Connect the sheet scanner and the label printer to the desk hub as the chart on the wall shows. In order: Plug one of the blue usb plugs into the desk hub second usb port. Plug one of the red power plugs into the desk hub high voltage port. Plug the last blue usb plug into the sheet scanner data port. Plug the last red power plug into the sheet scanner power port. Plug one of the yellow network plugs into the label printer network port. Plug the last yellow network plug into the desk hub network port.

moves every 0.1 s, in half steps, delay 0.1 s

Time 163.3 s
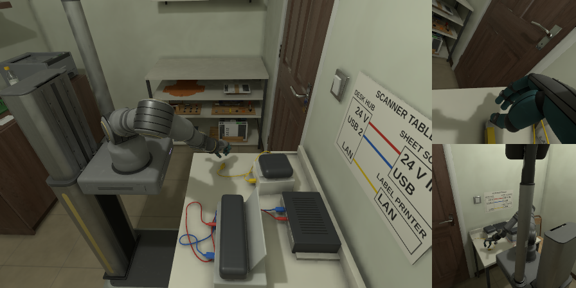C537 R504667451508597524582480553015t513526604i520553605m505553605e460573371

hold
hold
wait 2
R502500499501506504500
R502500496501514509500
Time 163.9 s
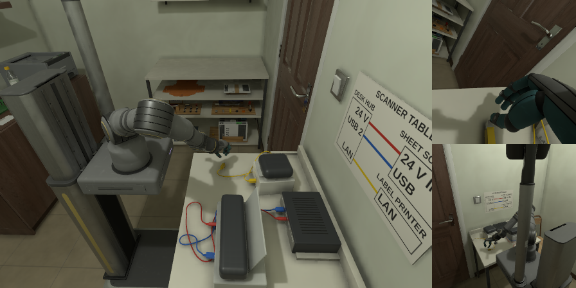C537 R504667451508597524582480553015t513526604i520553605m505553605e460573371

R506500494501522516500
R507498493500528519500
R507498493500534522500
R506498491499536524500
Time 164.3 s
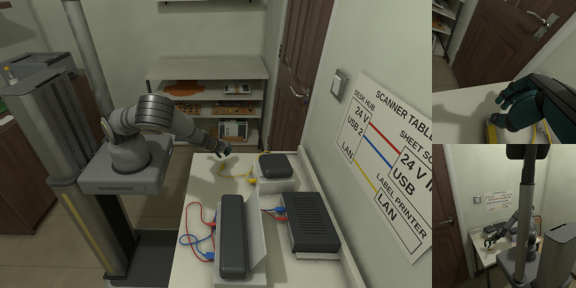C537 R505667450502597524590488542015t513526604i520553605m505553605e461569376

R505498489498538526500
R507496488498540526500
R505494489497540524500e498456554
R504494488495540525500e495458558
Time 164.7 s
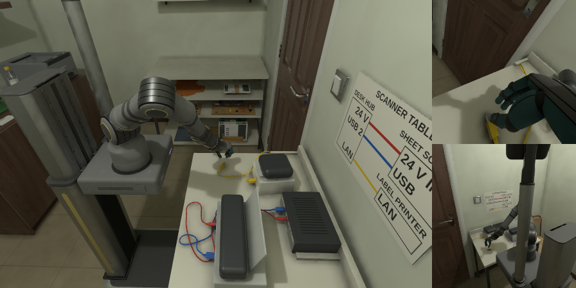C537 R505667449493597524598502519015t513526604i520553605m505553605e461561385

R503494486495538525500
R506492487492540524500
R506492487492540524500
R506492487492540524500
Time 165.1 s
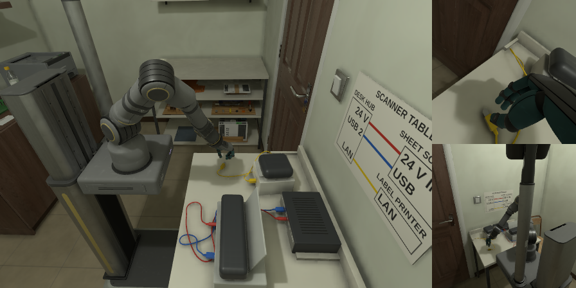C537 R506666446484596524598517495015t513526604i520553605m505553605e460554396

R504494488491538523500e498490530
R504496488491536523500
R501502490491532523500
R501508490492526520500
